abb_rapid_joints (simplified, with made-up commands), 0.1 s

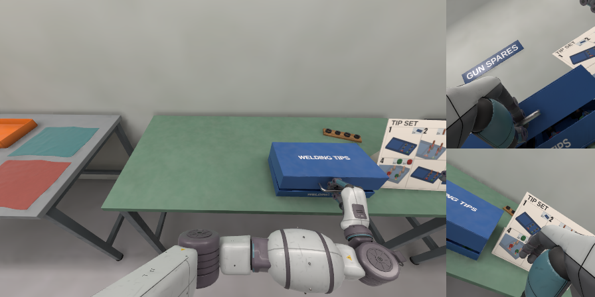R joints 68 115 -69 112 -91 28 -164, 464 -705 212, 0 0 -100, 98 -17 0, 90, tips 21 3 153, 30 113 155, 5 113 154. L joints 59 -13 -91 86 -53 -91 83, 545 -420 96, 79 -8 -61, -61 6 -79, 0, tips 22 -50 152, 30 -65 154, 6 -62 152. Torso joints 479. Base. Head 0 44. Camera 198 0 646, 72 0 -69, 0 -100 0
T_ROB_R: MoveAbsJ [67.9,115.4,-68.6,112.2,-90.8,28.3,-164.0], v10, fine, tool0;
T_ROB_R: g_MoveTo 90.1;
T_ROB_R: Set_thumb [20.9,2.8,153.3];
T_ROB_R: Set_index [29.7,113.1,154.6];
T_ROB_R: Set_middle [5.5,113.4,154.5];
T_ROB_L: MoveAbsJ [58.9,-13.3,-90.8,86.1,-52.9,-90.5,83.0], v10, fine, tool0;
T_ROB_L: g_MoveTo 0.0;
T_ROB_L: Set_thumb [21.6,-49.9,151.6];
T_ROB_L: Set_index [30.2,-64.6,154.1];
T_ROB_L: Set_middle [5.6,-62.2,152.4];
Set_torso [479.4];
Set_base [0.0,0.0,0.0];
Set_head [0.0,44.0];

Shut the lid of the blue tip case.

T_ROB_R: MoveAbsJ [67.8,115.3,-68.7,112.2,-90.9,28.2,-164.0], v10, fine, tool0;
T_ROB_R: Set_thumb [20.9,2.7,153.3];
T_ROB_R: Set_index [29.7,113.3,154.6];
T_ROB_R: Set_middle [5.5,113.6,154.5];
T_ROB_L: MoveAbsJ [58.5,-13.2,-90.8,85.8,-53.7,-90.2,83.2], v20, fine, tool0;
T_ROB_L: Set_thumb [22.7,-55.8,149.7];
T_ROB_L: Set_index [29.2,-56.6,151.1];
Set_base [-0.1,0.0,0.0];
